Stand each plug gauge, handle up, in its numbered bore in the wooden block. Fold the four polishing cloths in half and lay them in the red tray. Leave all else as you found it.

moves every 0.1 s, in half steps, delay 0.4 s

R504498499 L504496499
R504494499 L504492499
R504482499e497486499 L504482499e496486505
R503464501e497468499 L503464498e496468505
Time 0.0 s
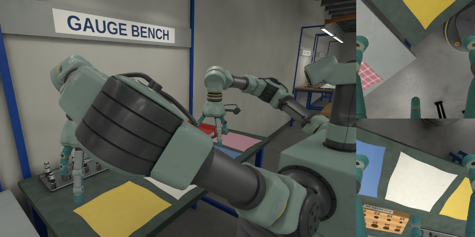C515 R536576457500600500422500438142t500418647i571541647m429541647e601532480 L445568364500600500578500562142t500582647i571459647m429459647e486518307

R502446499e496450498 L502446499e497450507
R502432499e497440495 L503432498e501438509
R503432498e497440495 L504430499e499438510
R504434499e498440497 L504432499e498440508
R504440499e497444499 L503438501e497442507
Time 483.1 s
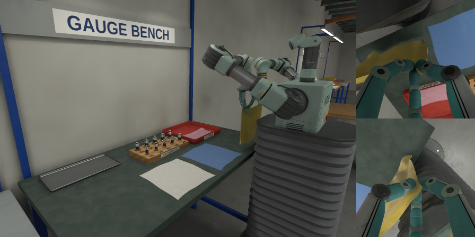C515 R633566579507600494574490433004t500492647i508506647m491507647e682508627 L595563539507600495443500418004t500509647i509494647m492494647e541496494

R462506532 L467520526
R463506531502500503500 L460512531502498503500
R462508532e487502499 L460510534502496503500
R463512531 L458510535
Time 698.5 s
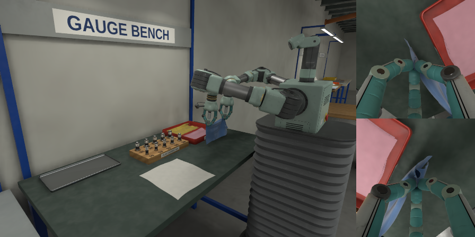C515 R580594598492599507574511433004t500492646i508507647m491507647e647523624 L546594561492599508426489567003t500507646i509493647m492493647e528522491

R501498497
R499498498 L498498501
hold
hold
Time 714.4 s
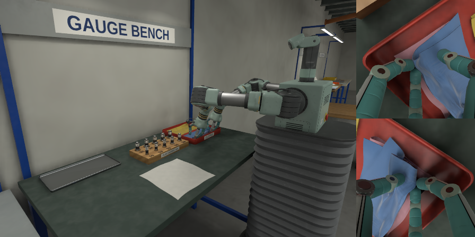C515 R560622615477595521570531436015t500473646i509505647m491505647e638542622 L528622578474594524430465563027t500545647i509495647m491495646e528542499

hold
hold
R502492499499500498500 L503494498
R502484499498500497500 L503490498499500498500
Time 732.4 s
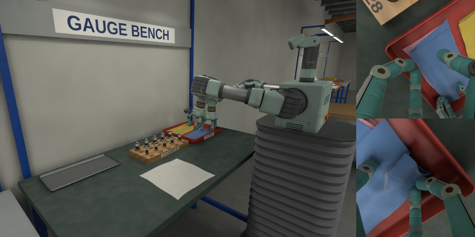C515 R560624615500600501589500454043t500430647i508505646m492505646e627543615 L527604573482597517428475565027t500545647i509495647m491495646e528529496

hold
hold
hold
hold
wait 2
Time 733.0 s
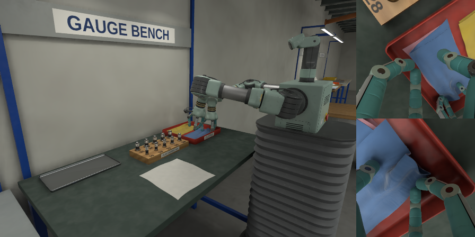C515 R560624615500600501589500454039t500436647i508505646m492505646e627543615 L527604573482597517428475565027t500545647i509495647m491495646e528529496

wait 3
R504502499499500498500
hold
R503502498498500497500
hold
hold
R503502498499500498500
hold
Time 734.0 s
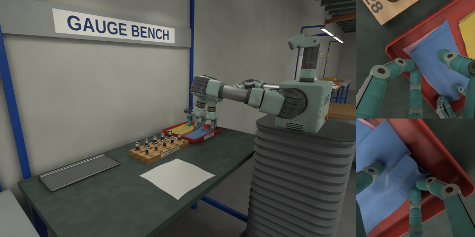C515 R560624615500600500589500454037t500440647i508505646m491505646e627543615 L527604573482597517428475565027t500545647i509495647m491495646e528529496

hold
hold
Rt500493500
hold
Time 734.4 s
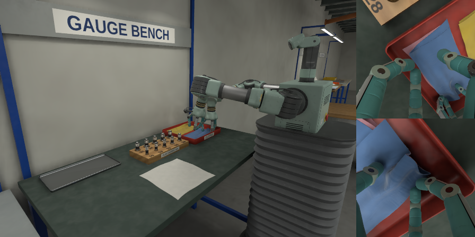C515 R560624615501600500589499454037t500439647i508505646m491504646e627543614 L527604573482597517428475565027t500545647i509495647m491495646e528529496

Rt500493500
Rt500493500
Rt500494500
Rt500494500
hold
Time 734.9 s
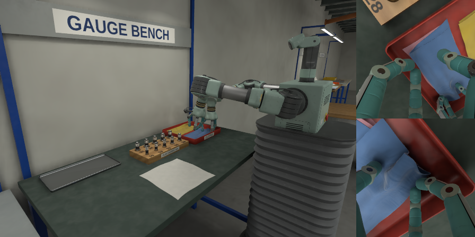C515 R560624615502600499589498454039t500435647i508504646m492504646e627543614 L527604573482597517428475565027t500545647i509495647m491495646e528529496

hold
hold
hold
Rt500498501
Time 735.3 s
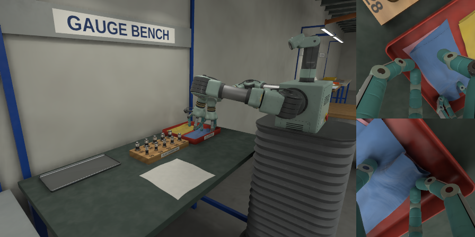C515 R560624615501600499589498454043t500429647i508504646m492504646e627543614 L527604573482597517428475565027t500545647i509495647m491495646e528529496

hold
Rt500497501
Rt500495500
Rt500494499
Rt500493498
Rt500492498
hold
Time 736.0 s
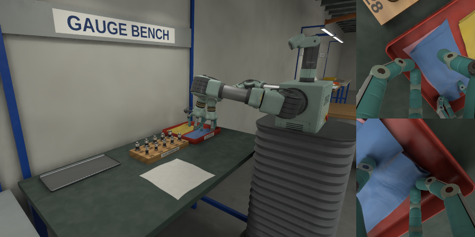C515 R560624615501600500589499454045t500427648i508504646m492504646e627543614 L527604573482597517428475565027t500545647i509495647m491495646e528529496

hold
hold
hold
hold
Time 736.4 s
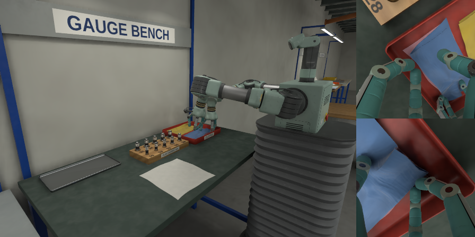C515 R560624615501600500589499454050t500420647i508504646m491504646e627543614 L527604573482597516428476565027t500545647i509495647m491495646e528529496

R503494498
R503488498
R503478498
R503470498
R503466498
R505466497
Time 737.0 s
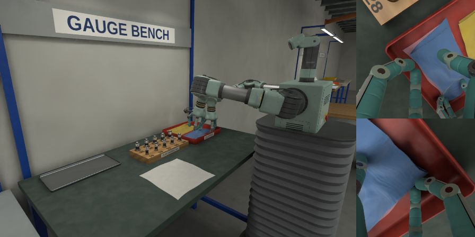C515 R560624615501600500589498454052t500416646i508504646m491504646e627543614 L527604573482597517428475565027t500545647i509495647m491495646e528529496

R505468497501502502500
R505470497503506505500
R507470496505510508500
R507472493508512512500
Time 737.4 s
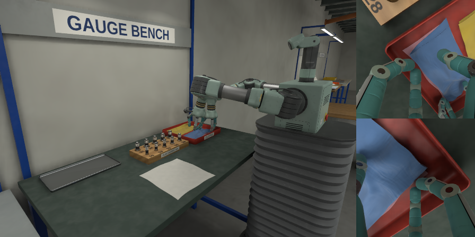C515 R560621615502600499589498454053t500416646i508505646m491504646e627541614 L527604573482597516428476565027t500545647i509495647m491495646e528529496

R507470493509514513500
R507468493509516513500
R507468493509516513500
R509468492509516513500
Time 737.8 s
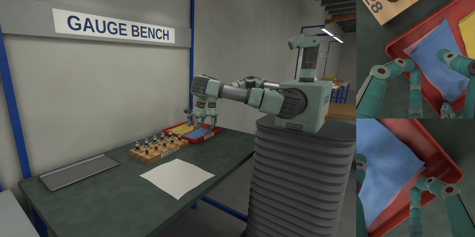C515 R560616615500600501588500452053t500416646i508505646m491504646e629538615 L527604573482597517428475565027t500545647i509495647m491495646e528529496

R507468493509516513500
R508470490509516513500
R506470491509516513500
R506470491509514513500
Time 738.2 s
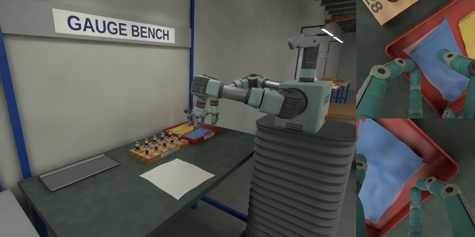C515 R561612614493600506583509445053t500416646i508505646m491504646e633534618 L527604573482597516428476565027t500545647i509495647m491495646e528529496

R507474493508512512500
R506480494505508508500
R505488497503506505500
hold
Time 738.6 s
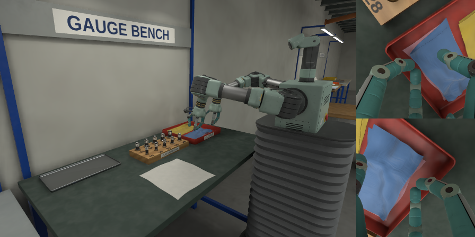C515 R561607613486598512577518439053t500416646i508505646m491504646e637530620 L527604573482597516428476565027t500545647i509495647m491495646e528529496

hold
hold
hold
R508498495499500498500 L507498493
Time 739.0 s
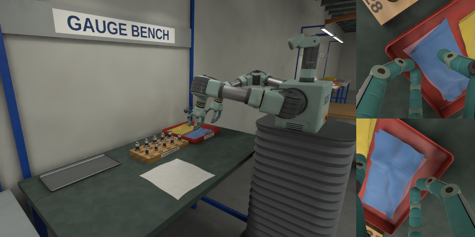C515 R562604612482597516572524435053t500416646i508505646m491504646e639528621 L527604573482597516428476565027t500545647i509495647m491495646e528529496

R514498488 L514498488499500498500
R526500478498500497500 L526500478498502497500
R540502466497500495500 L538500470495502496500
R556504454493502493500 L554502458493502493500
R569506445492502491500 L565504450492502491500
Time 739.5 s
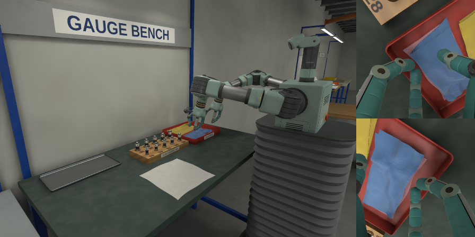C515 R562604612482597516572524435053t500416646i508505646m491504646e639528621 L527604573482597516428476565027t500545647i509495647m491495646e528529496

R575508439491502489500 L574506442491502489500
R580508436491502489500 L579508438491502489500
R581508434491502489500 L581508437491502489500
R581508434488502489500 L581508437491502489500
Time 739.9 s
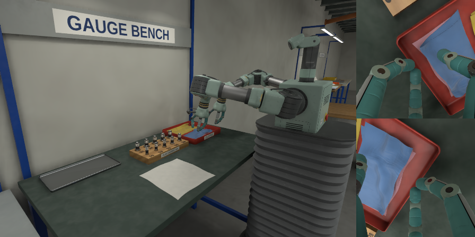C515 R567604608484598515572522435053t500416646i508505646m491504646e641527622 L532605569484598515428478566027t500545647i509495647m491495646e528528494

R581508434488502489500e517502508 L581508437488502489500
R581510434488502489500 L581508437488502489500
R581510434491502489500 L579508438488502489500
R578508437491502489500 L575506439491502489500
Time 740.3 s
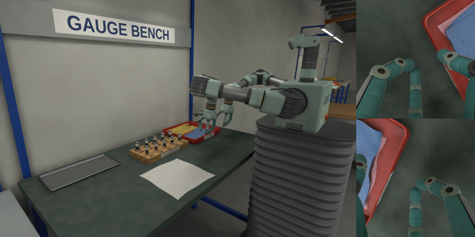C515 R581606597490599510572514432053t500416646i508505646m491504646e645527624 L546606559490599510428486568027t500545647i509495647m491495646e527528490

R570506442492502491500 L567506446492502491500
R561506450492502491500 L557504453493502493500
R545504463 L543502467494502494500
R531502475497500495500 L530502476
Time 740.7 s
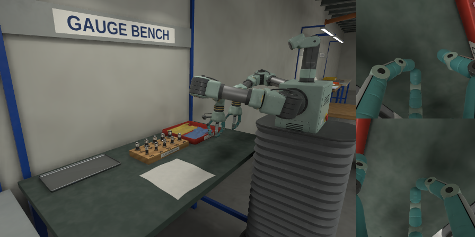C515 R594608586496600504572505431053t500416646i508505646m491504646e648527626 L559608549496600504428495569027t500545647i509495647m491495646e526529489

R517500486498500497500 L517500486498500497500
hold
hold
hold
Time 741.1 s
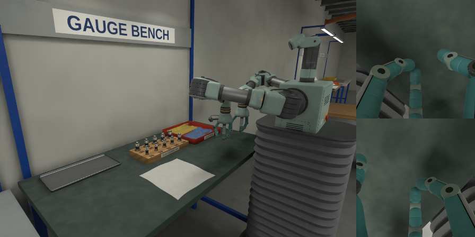C515 R603609579500600500572500430053t500416646i508505646m491504646e650529627 L567609542500600500428500570027t500545647i509495647m491495646e526530489

L502498499
hold
Rt500504500
Rt500512503
Rt500514503
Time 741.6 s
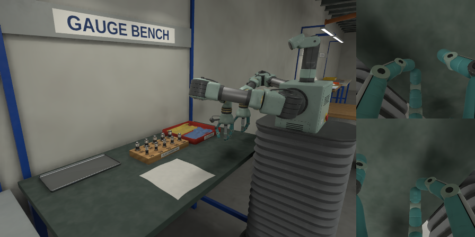C515 R605609577501600499572498430053t500416646i508505646m491504646e650530627 L569609540501600499428501570027t500545647i509495647m491495646e526531489

Rt500516503
Rt500513501
Rt500512500
Rt500511499
Rt500511498
Rt500511498
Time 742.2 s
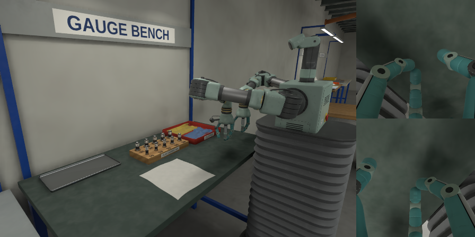C515 R605609577501600499572498430043t500431649i508505646m491504646e650530627 L569609540501600499428501570027t500545647i509495647m491495646e526531489

Rt500509498
hold
hold
hold
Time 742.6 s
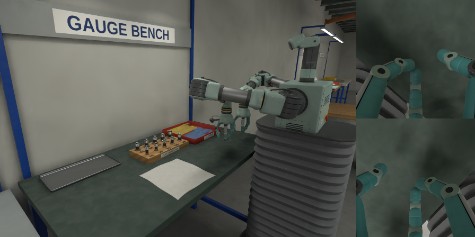C515 R605609577501600499572498430032t500446649i508505646m491504646e650530627 L569609540501600499428501570027t500545647i509495647m491495646e526531489

hold
B500504500
B500511500
B500520500
B500528500
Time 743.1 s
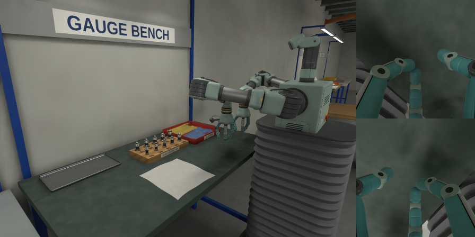C515 R605609577501600499572498430027t500455647i508505646m491504646e650530627 L569609540501600499428501570027t500545647i509495647m491495646e526531489

B500535500
B500543500
B500550500
B500556500
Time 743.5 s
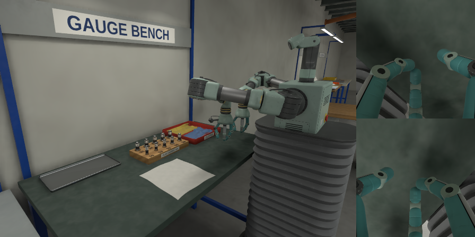C515 R602610574501600499572498430027t500455647i508505646m491504646e647530624 L566609537501600499428501570027t500545647i509495647m491495646e523531486

B500560500
B500565500
B500569500
B500572500
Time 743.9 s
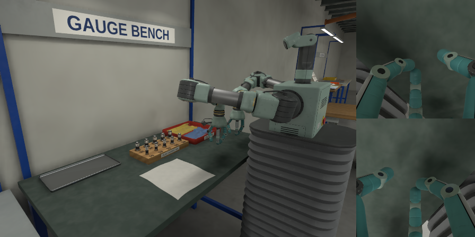C515 R589609560501600499572498430027t500455647i508505646m491504646e636530611 L553609523501600499428501570027t500545647i509495647m491495646e512531473

B500573500
B500574500
B500574500
B499572500
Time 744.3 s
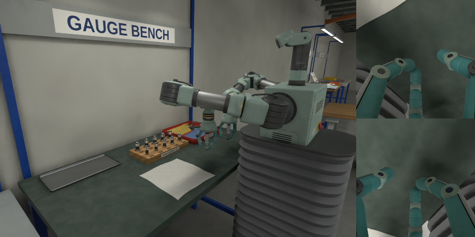C515 R572609541501600499572498430027t500455647i508505646m491504646e619530592 L536609504501600499428501570027t500545647i509495647m491495646e495531454

B499570500
B500567500
B500563500
B500557500
